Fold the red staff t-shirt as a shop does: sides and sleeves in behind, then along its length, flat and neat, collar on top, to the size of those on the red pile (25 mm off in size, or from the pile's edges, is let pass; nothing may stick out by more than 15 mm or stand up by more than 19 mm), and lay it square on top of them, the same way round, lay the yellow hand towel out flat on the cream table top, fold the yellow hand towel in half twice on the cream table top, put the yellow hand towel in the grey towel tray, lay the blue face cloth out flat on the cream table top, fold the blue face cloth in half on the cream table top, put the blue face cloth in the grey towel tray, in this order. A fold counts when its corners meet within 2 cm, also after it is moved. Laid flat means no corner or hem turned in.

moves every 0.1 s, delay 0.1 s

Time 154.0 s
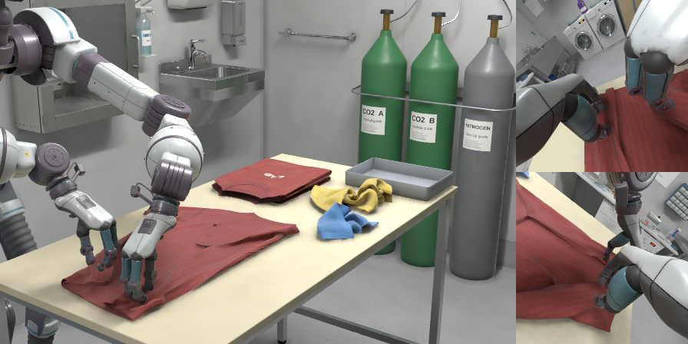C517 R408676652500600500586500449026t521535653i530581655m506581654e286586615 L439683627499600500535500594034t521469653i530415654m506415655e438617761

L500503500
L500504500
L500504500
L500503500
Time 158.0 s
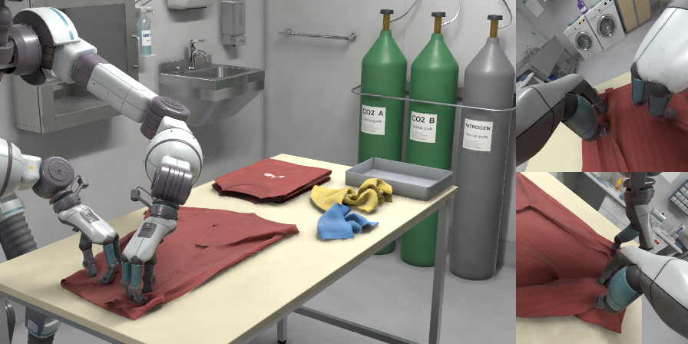C517 R409685652499600501586502449026t521535653i530581654m506581654e289591616 L439685627500600500535501594024t522464653i530420654m506419654e437618761

hold
Rt500502499
Rt500506499i500498500m500499499
R499502500t501508499i500497500
R497502501m500499499
R496501502m500499500
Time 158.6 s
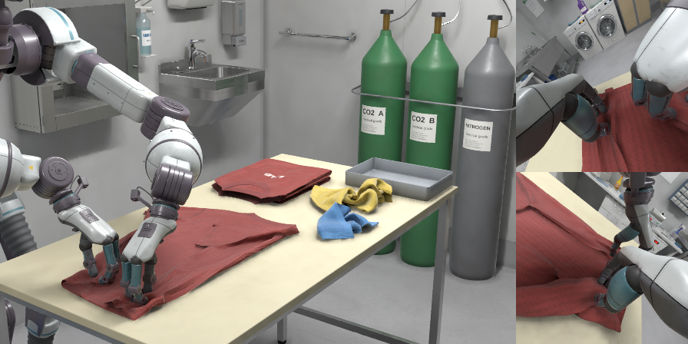C517 R409685652499600501586502449020t522540652i530580654m506580654e289591615 L439685627499600500535501594025t522465652i530420654m506419654e437618761

R496501503t499500500
R496502503t499498500 L501505501
R495502503i500501500
R495502503500500500500t500497501
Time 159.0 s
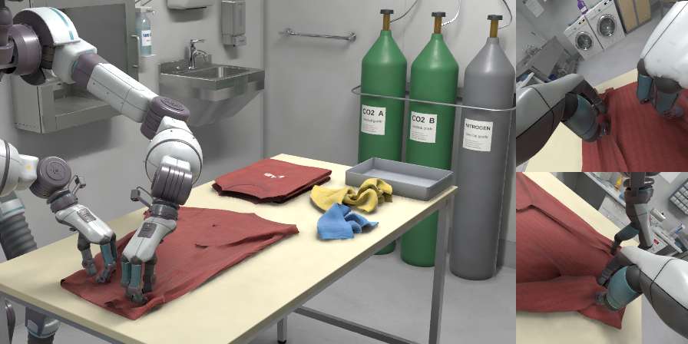C517 R407685653499600501586501449016t522542652i530579654m506580654e288592615 L439685627499600500535501594025t522465652i530420654m506419654e437618761

R495502502t500497501
R495502502t500497501
R495502502m500500501
R495502503i500501501
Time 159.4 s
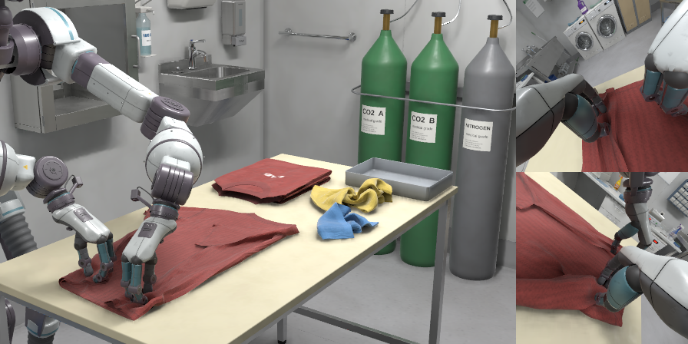C517 R405685654499600500586501449019t522540652i530580654m506580654e286592615 L439685627499600499535501594025t522465652i530420654m506419654e437618761

R495502503
R496503502
R498503501i500499500
Rm500498499
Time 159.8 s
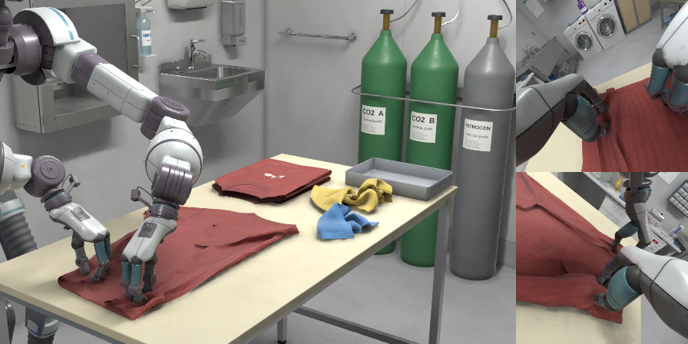C517 R403685656499600500586501449021t521539653i530581655m506581655e285592615 L439685627499600499535501594025t522465652i530420654m506419654e437618761

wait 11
R499502500t500504499i500496499m500497499
R498502501t501513496i500490497m500494498
R497502501t502521493i500485495m500491497
R498502501t502520493i500487495m500492497
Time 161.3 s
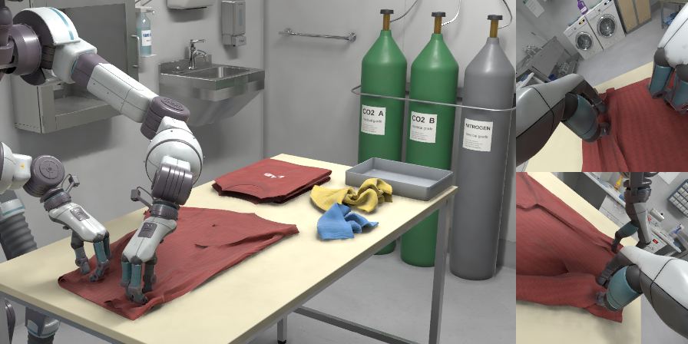C517 R403685656499600500586501449013t522544651i530577654m506578654e284592615 L439685627499600499535501594025t522465652i530420654m506420654e437618761

R498502501i500491497
R498501501t502512496m500497500
R498501501i499489497m501497500
R498502501t502513495i499488496m501496499
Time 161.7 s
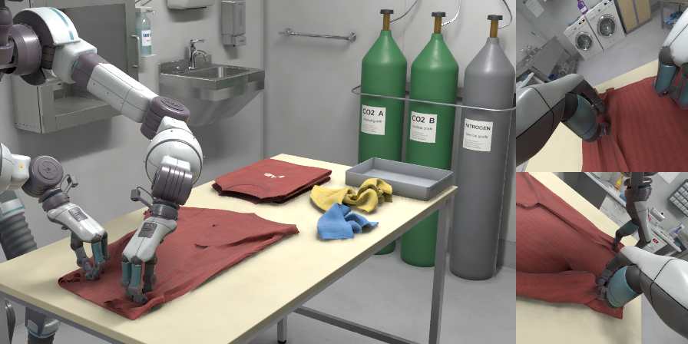C517 R401685656499600500586501449000t522554649i530573652m506572651e284593615 L439685627499600500535501593025t522465652i530420654m506420654e437618761

R498502501i499487496m500495499
R498502501t502514495
R498502501i500486496
Rt502515494i500485495m500496499
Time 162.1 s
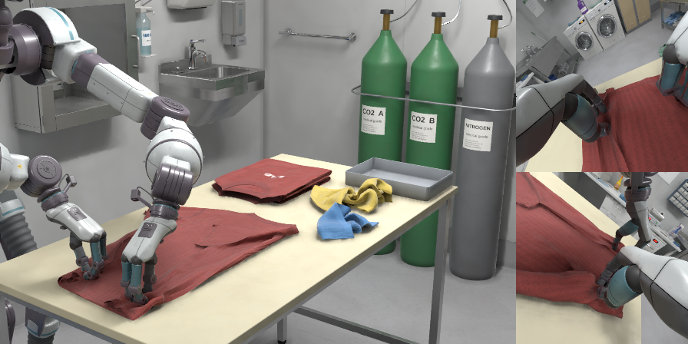C517 R401685657499600500586501449000t522554649i529572653m506570652e283593615 L439685627499600500535501594025t522465652i530420654m506420654e437618761

Rt502516494m501495499
Rm501495498
Ri499484494m500495498
Rt502517493m500494498
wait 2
R499499499
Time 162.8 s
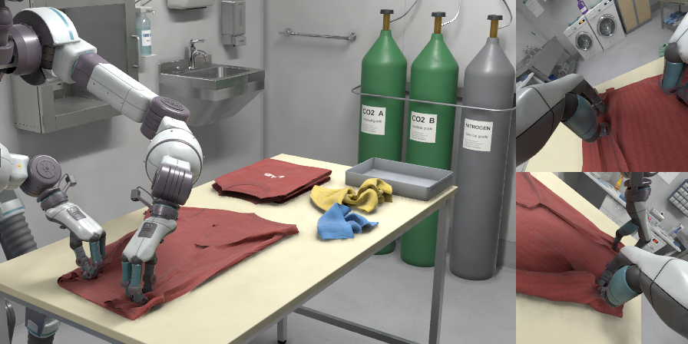C517 R400685657499600500586501449000t522554650i529572654m506569653e283593615 L439685627499600499535501594025t522465652i530420654m506420654e437618761

R499496498
R499492498i500483494
R499489498
R500488498t503518493
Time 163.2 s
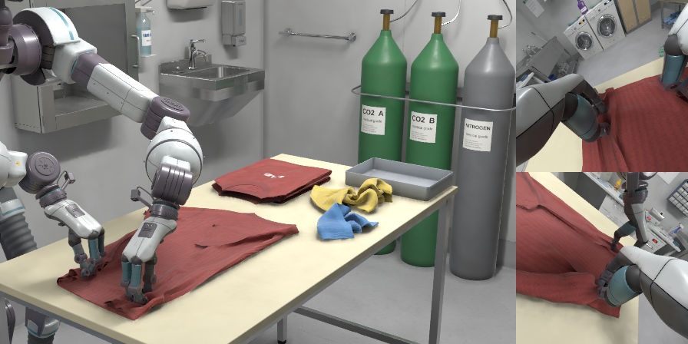C517 R400683657499600501586501449000t522554650i529572654m506568653e282592615 L439685627499600500535501594025t522465652i530420654m506420654e437618761

R500488498m500494497
R500490498
R500492498i500483493
hold
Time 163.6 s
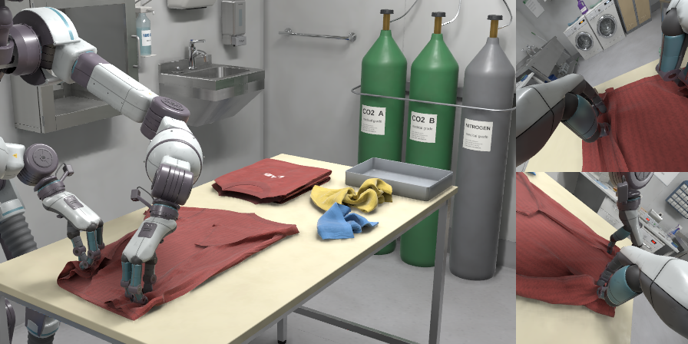C517 R399678656499600501586501449000t522554651i529572654m505568653e280590615 L439685627499600500535501594025t522465652i530420654m506420654e437618761

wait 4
R500501499
hold
hold
hold
R500500499
R498499499
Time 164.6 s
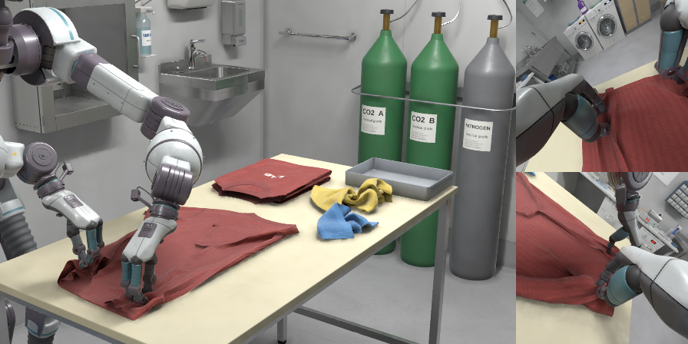C517 R399677656499600500586501449000t522554651i530572654m505568653e279589615 L439685627499600500535501594025t522465652i530420654m506420654e437618761

R496498499
R495497499
R495497499e496495500
R496497499500500499500
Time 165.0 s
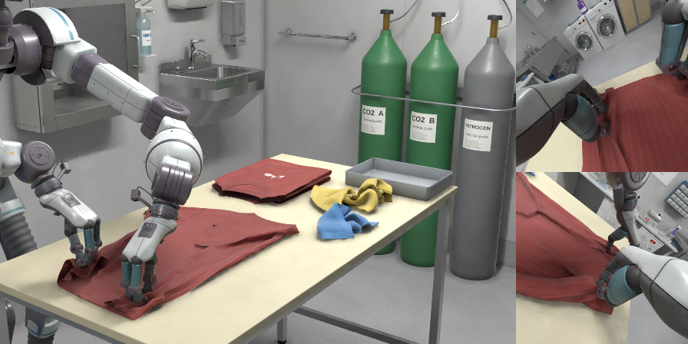C517 R398676656499600500586501449000t522554651i530572654m505568653e278589615 L439685627499600499535501593025t522465652i530420654m506420654e437618761

R496498499
R495498499
R496497498
R496498498
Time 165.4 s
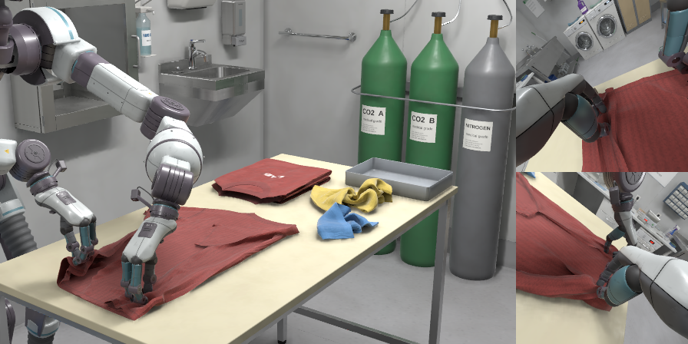C517 R396675655500600500586500449000t522554651i530572654m505568653e275587615 L439685627499600500535501594025t522465652i530420654m506420654e437618761

R495499499
R495498500
R495498500
R495499499
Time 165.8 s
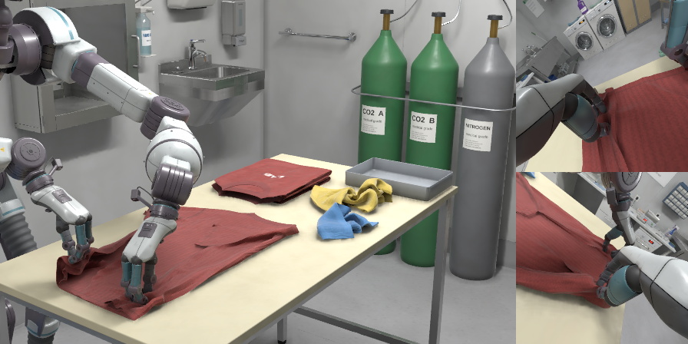C517 R393674655500600500586500449000t522554651i530572654m505568653e272587615 L439685627499600499535501594025t522465652i530420654m506420654e437618761

R495499499
R495500500
R495501501
R495502501
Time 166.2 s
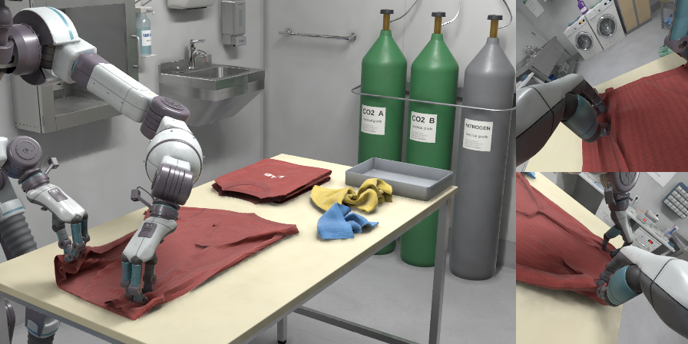C517 R391673655500600500586500449000t522554651i530572654m505568653e269586615 L439685627499600499535501594025t522465652i530420654m506420654e437618761

R495501500499501500500
R495502500
R495502501
R495502501
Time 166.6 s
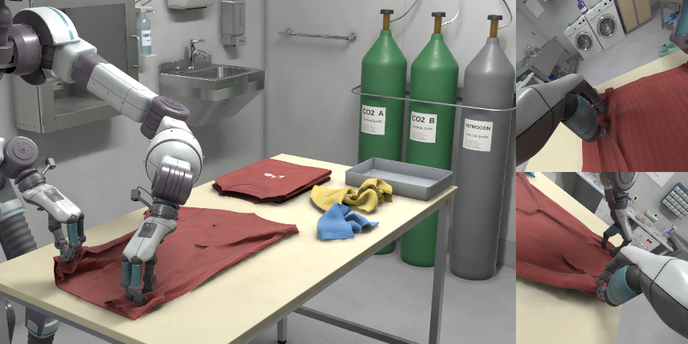C517 R389673655500600499586500448000t522554651i530572654m505568653e268587615 L439685627499600499535501594025t522465652i530420654m506420654e437618761

R495502501
R495503501501501500500
R496503501
R496503501500501500500
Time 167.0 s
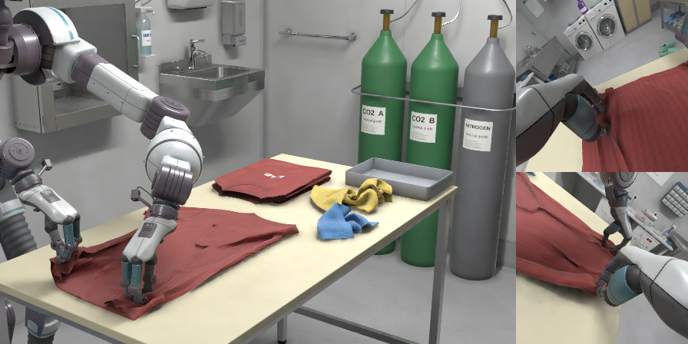C517 R386674656500600500585500448000t522554651i530572654m505568653e266587616 L439685627499600499535501594025t522465652i530420654m506420654e437618761

R495503501
R495503501
R496502501500501500500e498498500
R496502501e499498500
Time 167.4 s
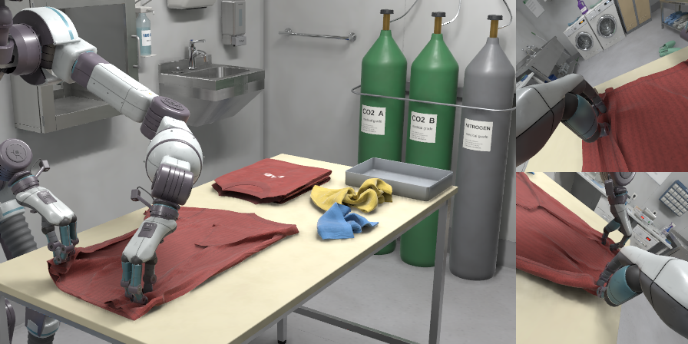C517 R384675657500600500585500447000t522554651i530572654m505568653e264588616 L439685627499600499535501594025t522465652i530420654m506420654e437618761

R497502501
hold
hold
hold
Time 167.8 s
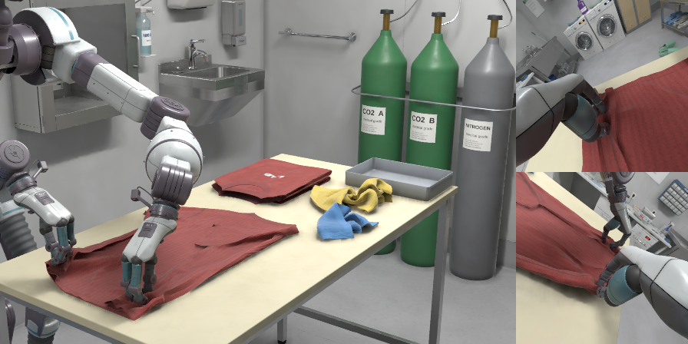C517 R383676657500600500584500446000t522554651i530572654m505568653e264587616 L439685627499600500535501594025t522465652i530420654m506420654e437618761

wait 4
R499502500
R498503500500501500500
R496503501
R496503501
R496503501500501500500
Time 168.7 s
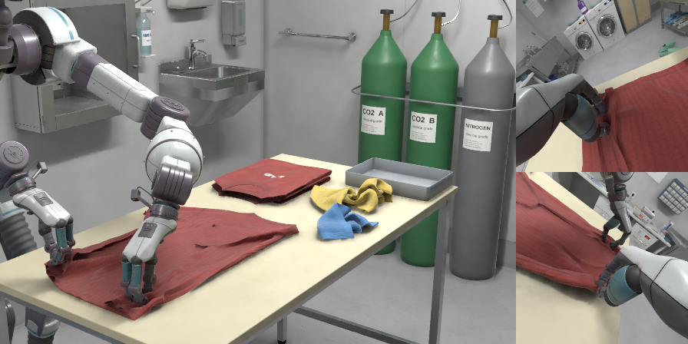C517 R382677658500600500584500445000t522554651i530572654m505568653e263588616 L439685627499600499535501594025t522465652i530420654m506420654e437618761

R496503501
R496504501
R496504501500501501500
R496504502
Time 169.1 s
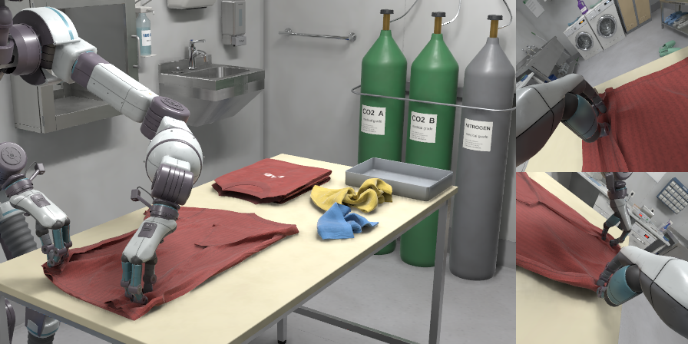C517 R379678658500600500583500444000t522554651i530572654m505568653e262589616 L439685627499600499535501594025t522465652i530420654m506420654e437618761

R496504502
R496504502500501500500
R496503501
R496503501
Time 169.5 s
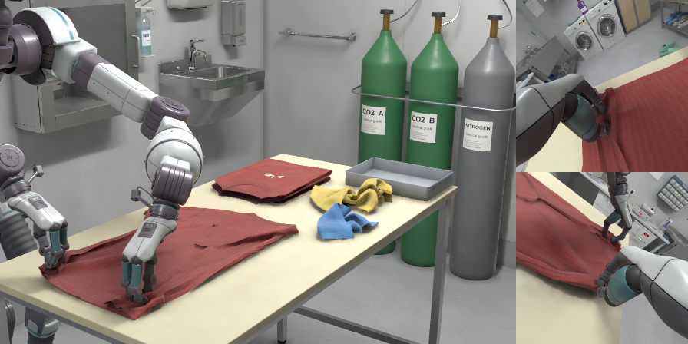C517 R378679659500600500582500443000t522554651i530572654m505568653e261589617 L439685627499600499535501594025t522465652i530420654m506420654e437618761

R496503501501501500500
R496504502
R496504501500501500500
R495504501
